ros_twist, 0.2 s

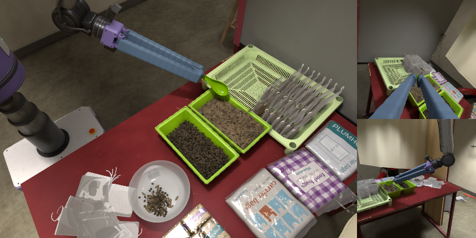R 624 -614 182, 59 -67 -46, -61 -74 29, 4. Camera 272 -1073 774, 28 48 -83, 80 -59 -7

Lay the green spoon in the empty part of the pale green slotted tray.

twist: {linear: {x: 0.197, y: 0.027, z: -0.027}, angular: {x: 0.08, y: -0.10, z: 0.39}}
gripper: {position: 0.000}
